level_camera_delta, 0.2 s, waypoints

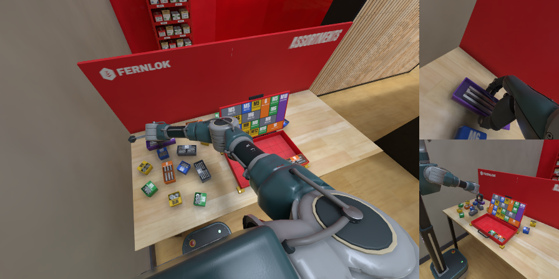R -286 670 459, 1 100 0, -35 0 94, 55, tips 15 11 125, 24 81 125, 7 81 126, -10 41 66, -22 39 60. Base. Head -20 55. Camera 712, 0 82 57, 100 0 0

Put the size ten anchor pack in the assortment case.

R500505501500500500483t500510500i500495500m500488500r500500500l500500500 B500500500
